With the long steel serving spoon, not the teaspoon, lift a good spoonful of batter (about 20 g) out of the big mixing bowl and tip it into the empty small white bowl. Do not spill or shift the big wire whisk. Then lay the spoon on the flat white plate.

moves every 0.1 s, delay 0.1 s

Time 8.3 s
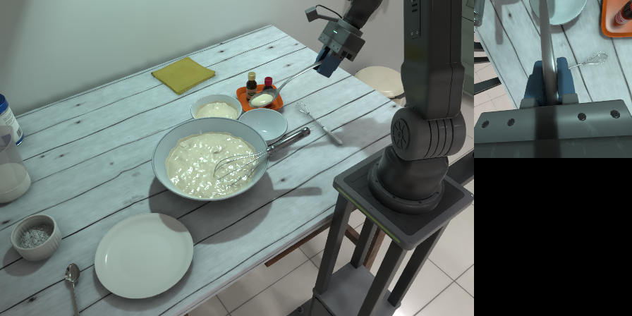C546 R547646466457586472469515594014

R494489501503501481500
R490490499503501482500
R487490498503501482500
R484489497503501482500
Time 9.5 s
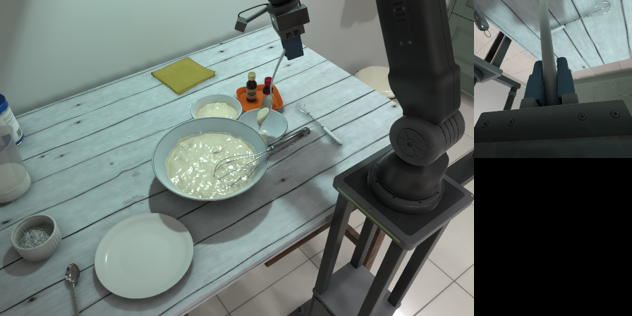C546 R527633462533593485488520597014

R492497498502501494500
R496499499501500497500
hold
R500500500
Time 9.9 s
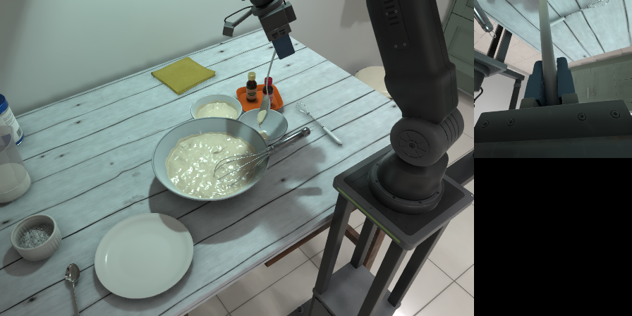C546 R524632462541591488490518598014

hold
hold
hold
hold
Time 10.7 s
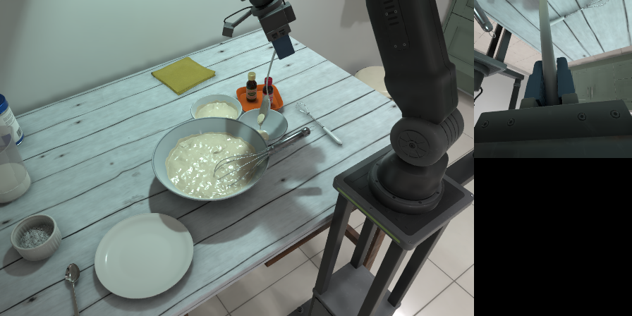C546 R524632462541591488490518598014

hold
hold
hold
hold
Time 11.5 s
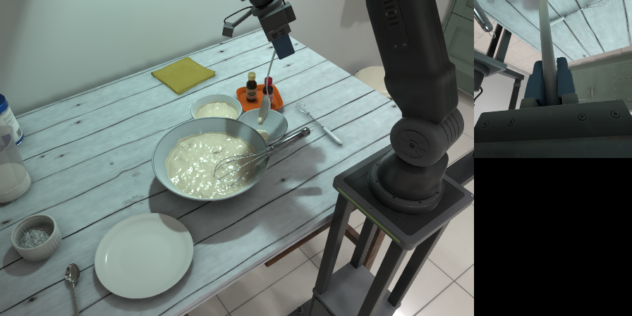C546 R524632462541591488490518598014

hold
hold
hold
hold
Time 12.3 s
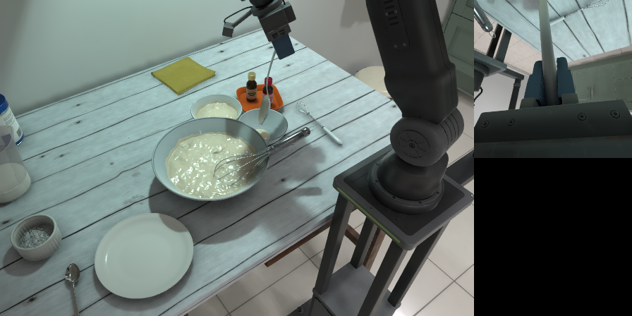C546 R524632462541591488490518598014

hold
hold
hold
hold
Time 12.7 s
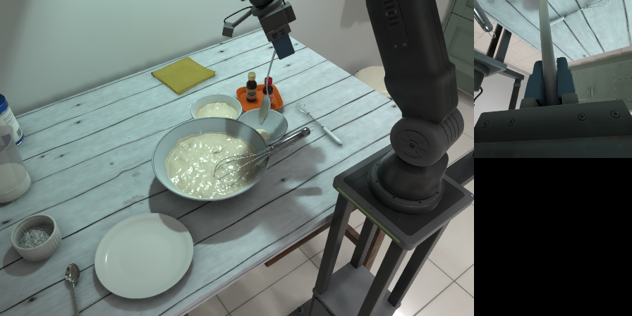C546 R524632462541591488490518598014

hold
hold
hold
R501496499501501501500
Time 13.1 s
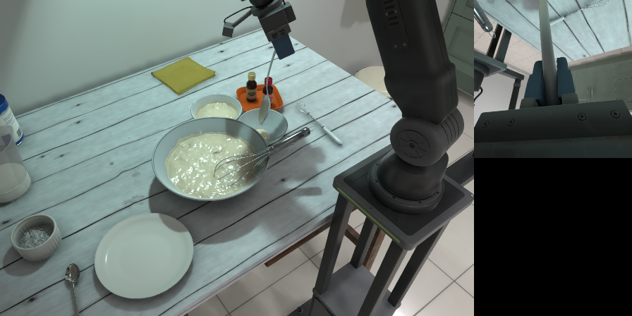C546 R524632462541591488490518598014

R502492499502502504500
R502487498503502507500
R503484495503503510500
R502483490503503514500
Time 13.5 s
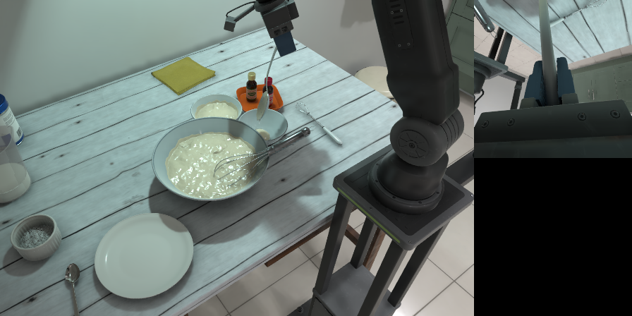C546 R525628461534594490491514599014

R500484487503503516500
R496489483502502518500
R493496479500501518500
R490501475499500518500
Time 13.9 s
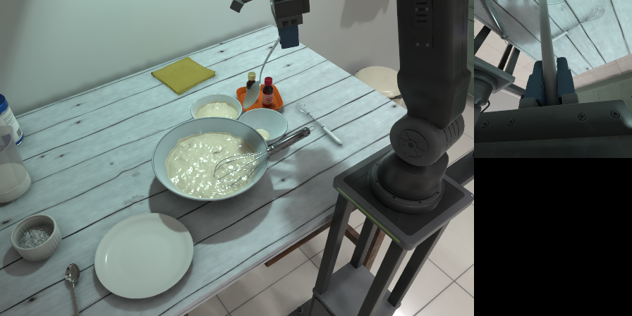C546 R524622456513599493493508599014

R488505473498500519500
R485508470497499519500
R483511468497499519500
R482514464497499518500
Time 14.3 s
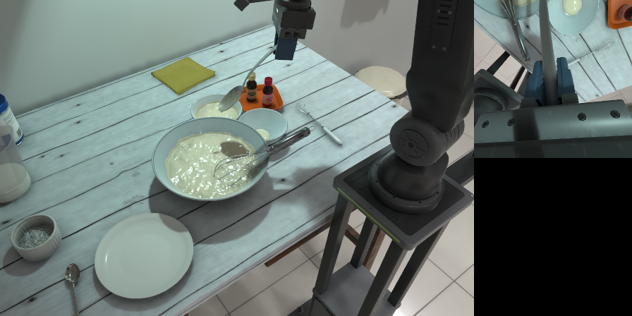C546 R519624444486599490490508599014

R480517461496498518500
R479519458496498517500
R479520456496499516500
R479520455496499514500
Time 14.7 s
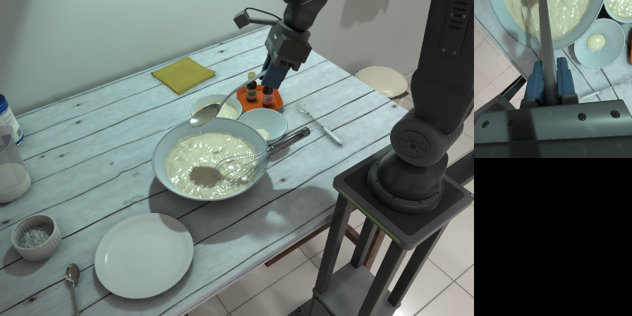C546 R510632426459590485485510598014

R478521455496499512500
R478521454497499510500
R479521454497499508500
R479521455497500506500
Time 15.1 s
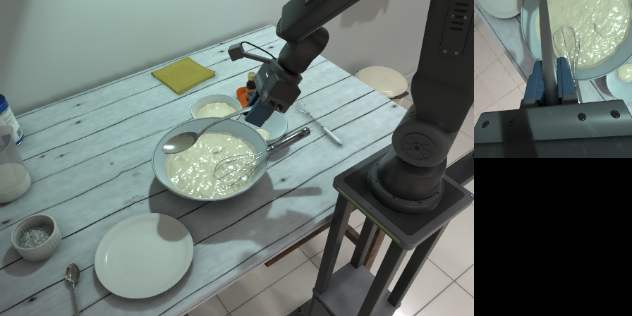C546 R500641407445581481483511598014

R479521456498501504500
R480522457498501502500
R480522458
R480523461499501500500
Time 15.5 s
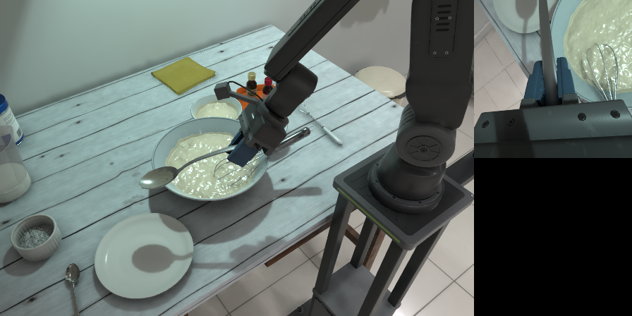C546 R493649391441578480484513598014

R480524464499502499500
R480525468500502498500
R480526471501502498500
R482524476501502499500
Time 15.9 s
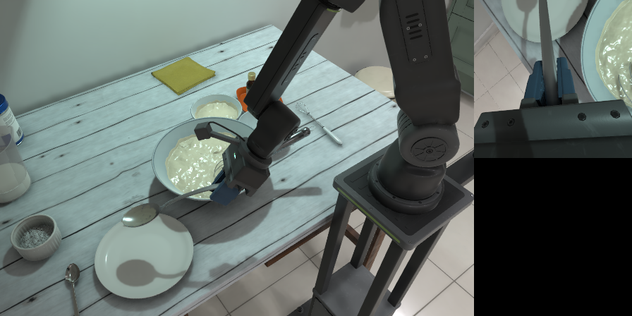C546 R484661374443580482488513598014

R485522482502502499500
R489516489
R493511494501501500500
R497505497
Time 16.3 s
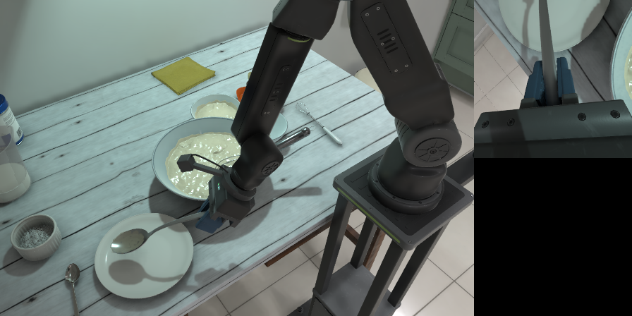C546 R479669368444581486490511599014

hold
R500500500500500500500
hold
hold
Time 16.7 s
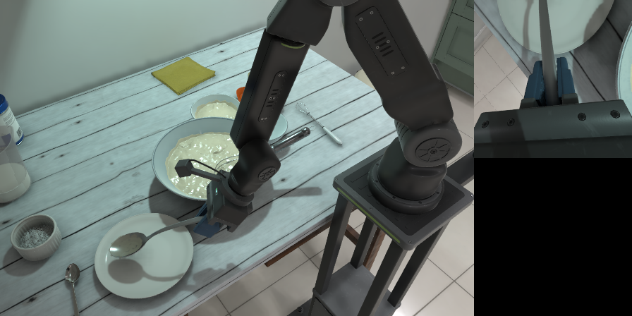C546 R478670367444582487491510599014

R499502500
R499505500
R499511500500500501500
R499516500
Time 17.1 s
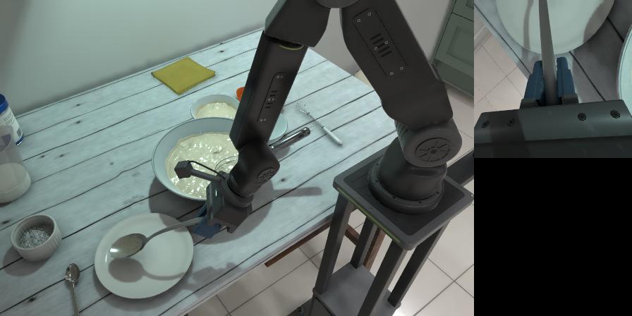C546 R478672367444582486491510599014

R500520500
R499523500
R499523500
R500521500
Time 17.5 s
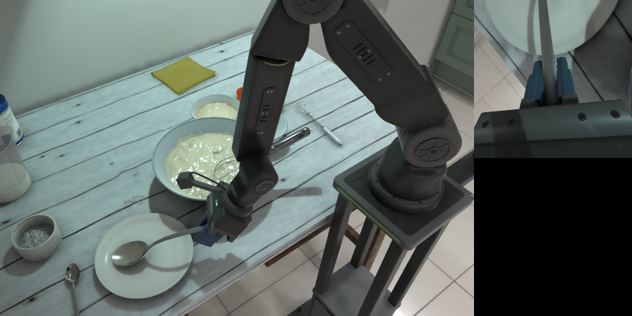C546 R477681367443581486491510599014

R501516500500500499500
R500512500
R500507500
R500505500
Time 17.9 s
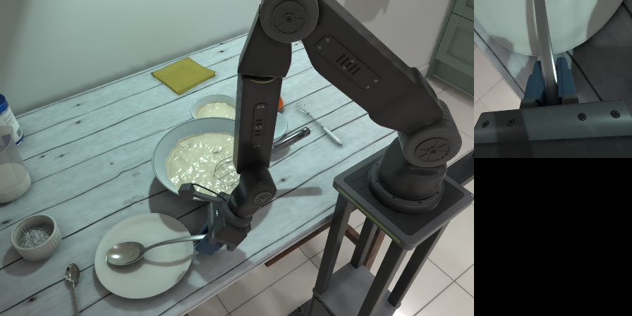C546 R477687367443581486491510599014

hold
hold
hold
R500500500500500500530
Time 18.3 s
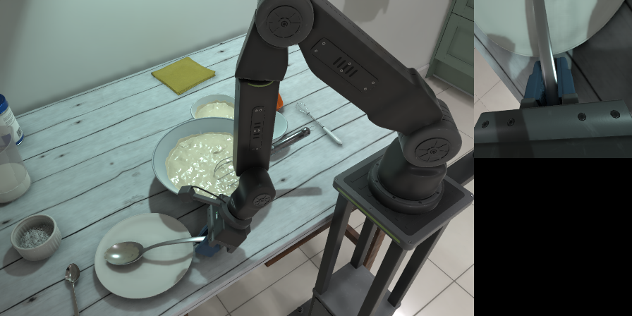C546 R477688367443581486491510599014

hold
hold
hold
hold
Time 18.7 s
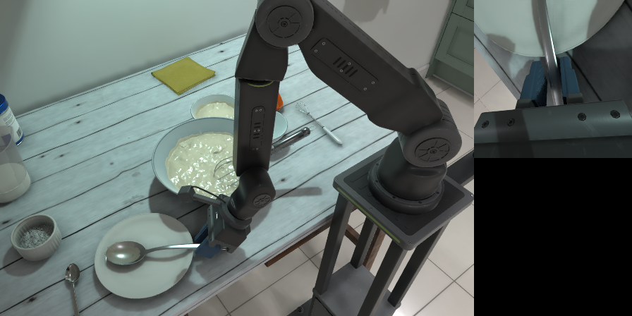C546 R477688367443581486491510599030

hold
hold
hold
R500498500
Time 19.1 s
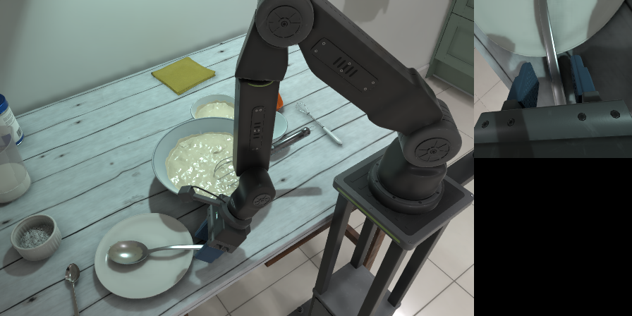C546 R477688367443581486491510599044

R501494500
R500488500
R499480500
R498470499
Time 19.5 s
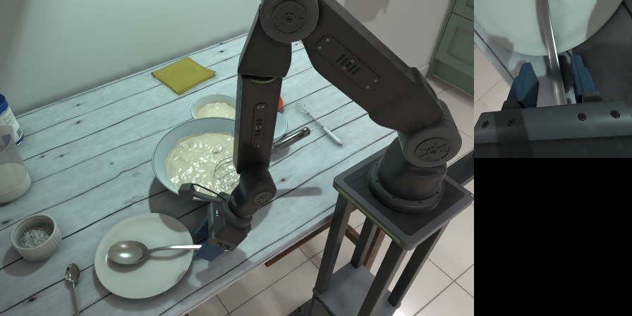C546 R477684367443581486491510599044

R496462498
R494460498
R493462498
R494469499
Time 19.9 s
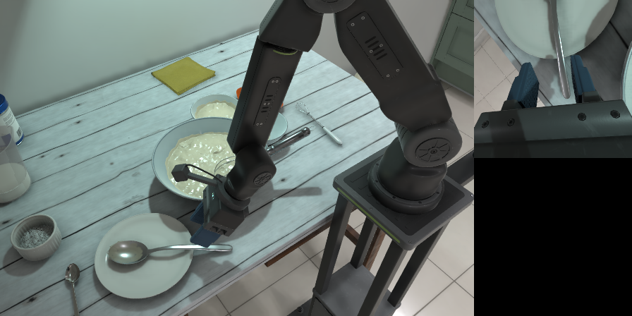C546 R476668367443581486491510599044

R495478499
R497488500
hold
hold
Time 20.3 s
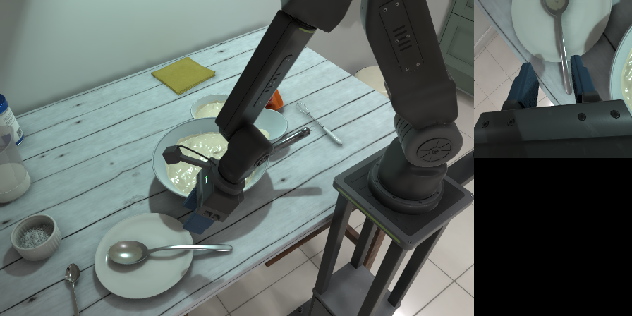C546 R474660366443581486491510599044

R500500500
hold
hold
hold
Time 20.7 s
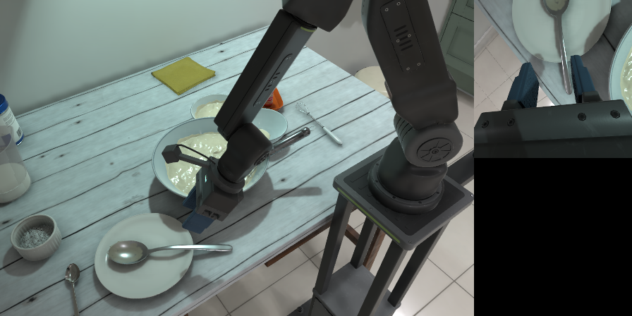C546 R474660366443581486491510599044

hold
hold
hold
hold
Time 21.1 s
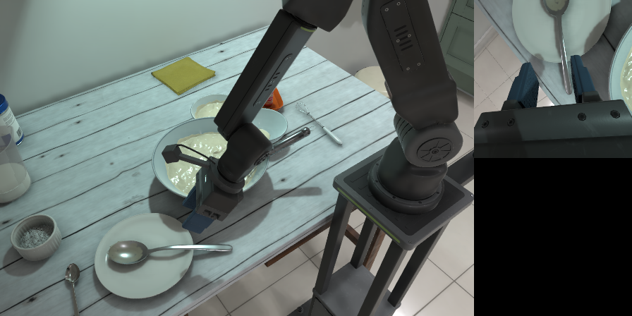C546 R474660366443581486491510599044

hold
hold
hold
hold
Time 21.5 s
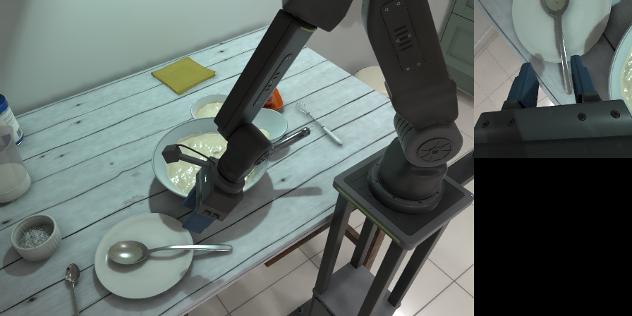C546 R474660366443581486491510599044

hold
hold
hold
hold
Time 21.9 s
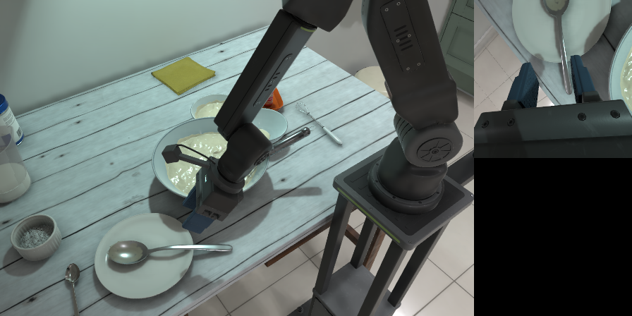C546 R474660366443581486491510599044

done
